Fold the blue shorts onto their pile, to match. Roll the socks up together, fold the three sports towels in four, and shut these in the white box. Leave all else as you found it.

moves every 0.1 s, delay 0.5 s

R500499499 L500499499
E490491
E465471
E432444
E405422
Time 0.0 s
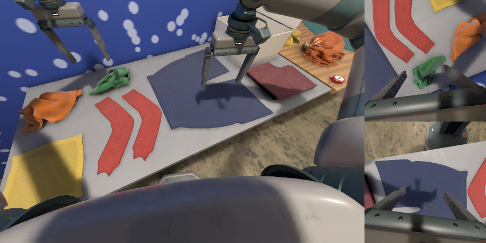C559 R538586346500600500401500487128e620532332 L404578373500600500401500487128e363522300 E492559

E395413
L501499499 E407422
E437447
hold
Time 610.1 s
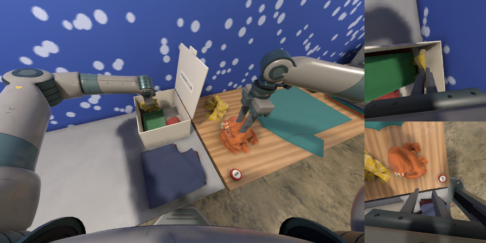C549 R565608336500600500500500400044e643550303 L445636411481582555473442577006e388555330 E500549

L507511480498500499500
L507511480498500499500
L507510479498500500500
L506509479498500500500
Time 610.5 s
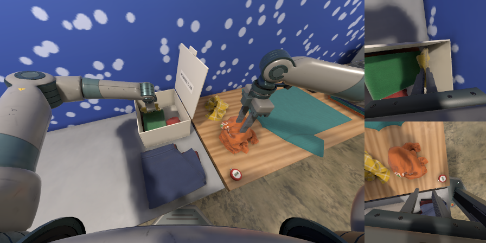C549 R565608336500600500500500400044e642550303 L447641403481582553473443578006e388557330 E500549

L507508479498500499500
L507509478498500499500
L506508479498500499500
L506507480498500499500
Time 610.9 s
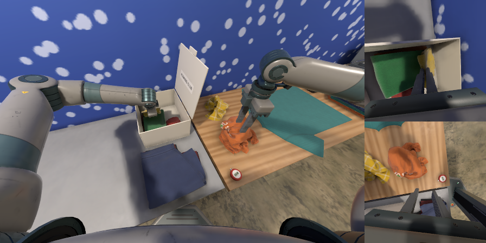C549 R565608336500600500500500400044e643550303 L450645396482584551472446579006e388559330 E500549

L505506483498500499500
L505505486
L502503491498500500500e504501502
L501501495499500500500e503498502
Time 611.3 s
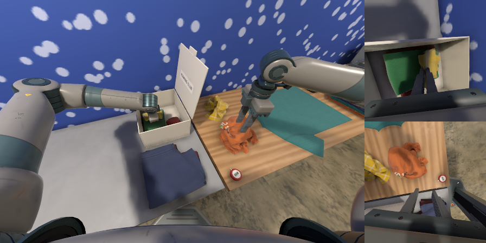C549 R565608336500600500500500400044e643550303 L452648389483585549472448580006e388562330 E500549

L500499498
hold
hold
hold
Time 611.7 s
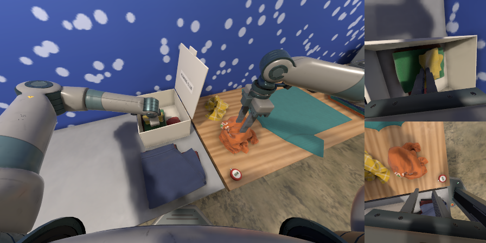C549 R565608336500600500500500400044e643550303 L454650384483586547471450581006e388563330 E500549

L499499499499500499504
L500498499498500499513
L499498499498500499500
L500498499498500499510
L500498499498500499500
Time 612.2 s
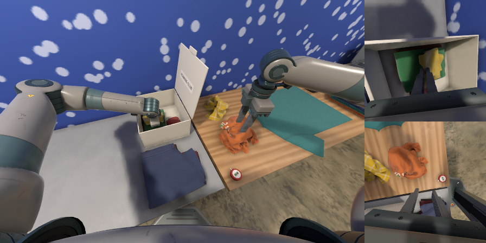C549 R565607336500600500500500400044e642550303 L454650384483587547471450582006e389562330 E500549

L500498499497500499500
L500496497497500499500
L501494494496500499500
L502491490496500499500
